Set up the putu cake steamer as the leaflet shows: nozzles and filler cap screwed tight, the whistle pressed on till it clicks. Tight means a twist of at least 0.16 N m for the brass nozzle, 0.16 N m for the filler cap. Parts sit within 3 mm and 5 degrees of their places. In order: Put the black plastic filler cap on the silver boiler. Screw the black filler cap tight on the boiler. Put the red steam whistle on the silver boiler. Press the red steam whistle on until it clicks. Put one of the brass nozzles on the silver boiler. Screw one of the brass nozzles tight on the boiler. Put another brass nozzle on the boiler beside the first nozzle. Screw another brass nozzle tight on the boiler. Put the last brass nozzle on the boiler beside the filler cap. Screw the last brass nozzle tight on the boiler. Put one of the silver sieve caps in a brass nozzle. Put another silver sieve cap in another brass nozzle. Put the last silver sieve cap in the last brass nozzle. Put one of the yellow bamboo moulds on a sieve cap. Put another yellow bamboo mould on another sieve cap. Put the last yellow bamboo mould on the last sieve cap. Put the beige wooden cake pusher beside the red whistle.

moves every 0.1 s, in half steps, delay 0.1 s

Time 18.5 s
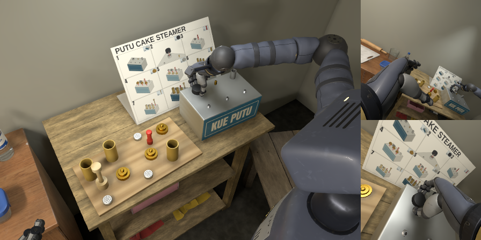C548 R519679450501600499446501584044t516517624i524576626m506576625r490540565l478540557e611623432 L462614287535532588589515458096t515512623i521394624m504394625r487393622l472396602e470683230

R500498502500414502500r500500501
R500500502499418502500r500500501
R500500502499422502500
R500500502500422500500
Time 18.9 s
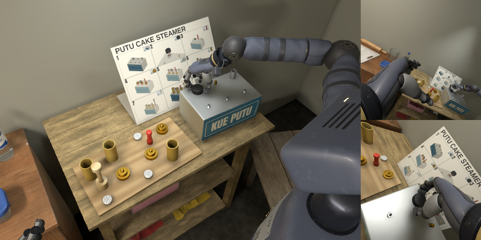C548 R519679450501600500406501533044t515517624i524576626m506576625r490540566l479539559e620626429 L462614287535532588590515458096t515512623i521394624m504394625r487393622l472396602e469683230

R500500502500420500500
R498498500500418500500
R498500500500416500500
R500500500500408500500
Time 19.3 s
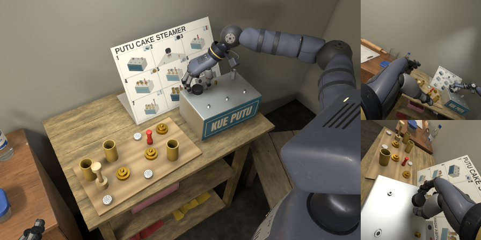C548 R519678450501600500404501473044t515517624i524576626m506576625r490540566l479539559e616627431 L462614287535532588590515458096t515512623i521394624m504394625r487393622l472396602e469683230

R500500498498410500500t500505500i500494500m500495500
R500500498499442502500
R500500500500478500500t500505500i500494500m500495500
R502498500502494500500t500499500i500494500m500495500
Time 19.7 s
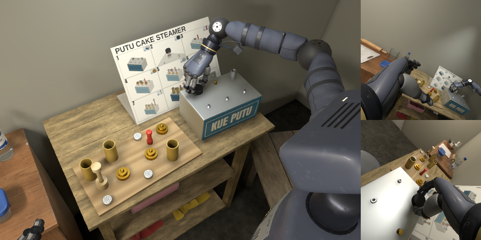C548 R519679450500600500430500429037t515520625i524572626m506572626r490540566l479539559e603629433 L461614287535532588590515458096t515512623i521394624m504394625r487393622l472396602e469683230

R500500500502502500500t500504499i500497499m500497499
R500500500500524500500t501511498i499494499m500495498r500500497l500500498
R502500501500550500500t501519496i499493498m500493497
R502500501500574500500t502519496i499493498r500500497l501500497e563492489
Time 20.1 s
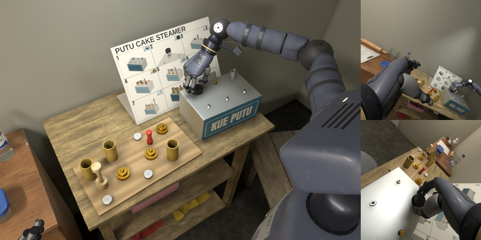C548 R518679450500600500422500438035t515520624i524570626m506571625r490540565l479540558e604629433 L461614287535532588590515458096t515512623i521394624m504394625r487393622l472396602e469683230

R502500500500588500500t502518496i499490498m500491497r500500497
R500498500500588500500r500500497l501501498
R500498500500584500500r500500497l500500498
R502500500502580500500r500500497l500500498
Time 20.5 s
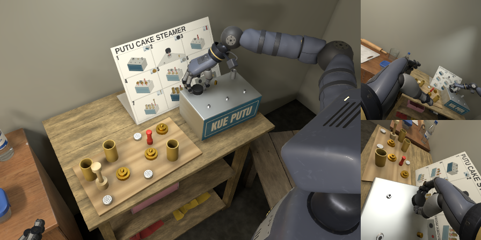C548 R519679450501600499400501496034t514522624i525570626m506571625r490540561l479540555e617628431 L462614287535532588590515458096t515512623i521394624m504394625r487393622l472396602e470683230

R502500500502578501500
R502500500500578500500r500501497l500501498
R502500500500582500500
R500500500500586498500
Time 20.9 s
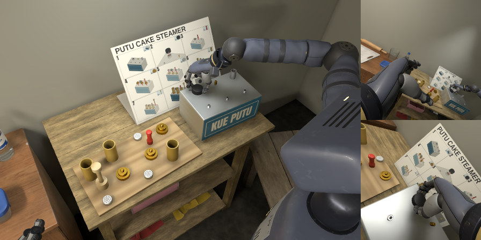C548 R519679450500600500415500553034t514522624i525571626m506572625r490540558l479540553e620627430 L462614287535532588590515458096t515512623i521394624m504394625r487393622l472396602e470683230

R502500500500592498500t503517496r500501499l500501498
R502500500500598498500
R501500498500600500500
R500500498500600500500i498489497r499501499e407474508
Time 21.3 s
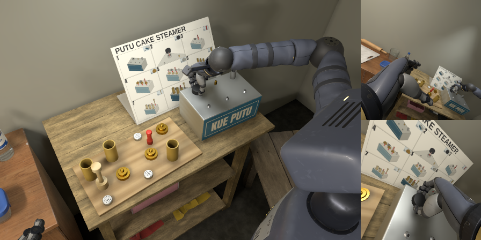C548 R519679450500600500470500595034t516522624i525571626m506571625r490541557l478542551e610626432 L461614287535532588590515458096t515512623i521394624m504394625r487393622l472396602e470683230

R500500500500602498500
R502498500500602498500e405486498
R501500498500600498500e412484493
R501500498500600498500t501517497i498490498m500492498r500501499e414466484
